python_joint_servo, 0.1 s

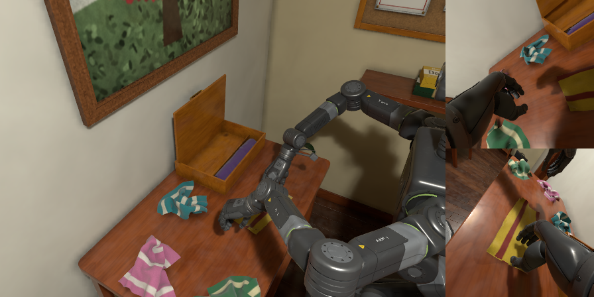R joints 95 31 -112 93 105 -33 -24, 481 -33 32, 0 0 -100, 25 97 0, 39, tips 15 20 124, 21 74 126, 4 74 125, -13 75 122, -28 76 109. L joints 118 57 -123 112 61 -57 72, 519 271 131, 0 0 -100, -100 -9 0, 21, tips 15 -29 124, 21 -65 125, 4 -65 125, -13 -65 121, -27 -67 110. Torso joints 262. Camera 237 894 982, 37 -69 -62, -88 -47 0
right.servo_j([1.655, 0.548, -1.952, 1.631, 1.827, -0.583, -0.415])
right.gripper.move(0.039)
right.move_thumb(0.015, 0.020, 0.124)
right.move_index(0.021, 0.074, 0.126)
right.move_middle(0.004, 0.074, 0.125)
right.move_ring(-0.013, 0.075, 0.122)
right.move_little(-0.028, 0.076, 0.109)
left.servo_j([2.053, 0.990, -2.142, 1.954, 1.060, -0.990, 1.253])
left.gripper.move(0.021)
left.move_thumb(0.015, -0.029, 0.124)
left.move_index(0.021, -0.065, 0.125)
left.move_middle(0.004, -0.065, 0.125)
left.move_ring(-0.013, -0.065, 0.121)
left.move_little(-0.027, -0.067, 0.110)
torso.move(0.262)

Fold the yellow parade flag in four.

right.servo_j([1.629, 0.538, -1.965, 1.613, 1.817, -0.556, -0.426])
left.move_ring(-0.013, -0.065, 0.122)
